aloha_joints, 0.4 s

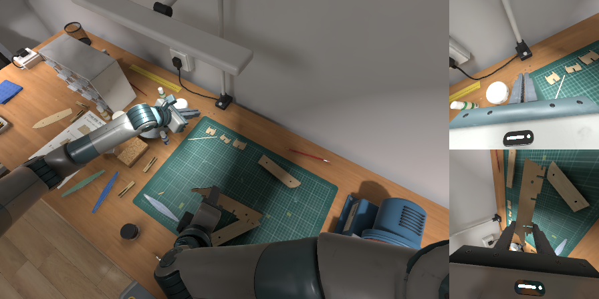R joints 104 -5 -125 131 -150 71 -127, 459 136 171, 55 40 -73, -76 -13 -64, 47. L joints 8 45 -10 106 -153 56 15, 667 462 61, 76 4 -65, -7 -99 -14, 4. Torso joints 729. Base. Camera 385 -7 763, 31 34 -89, 71 -70 -2
[0.140, 0.779, -0.178, 1.853, -2.679, 0.982, 0.268, 0.03, 1.808, -0.090, -2.186, 2.292, -2.618, 1.244, -2.216, 0.37, 0.729, 0.000, 0.000, 0.000]

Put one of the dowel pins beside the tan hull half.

[0.329, 1.029, -0.407, 1.866, -2.435, 1.072, -0.210, 0.01, 1.808, -0.089, -2.186, 2.293, -2.619, 1.243, -2.217, 0.29, 0.729, 0.000, 0.000, 0.000]
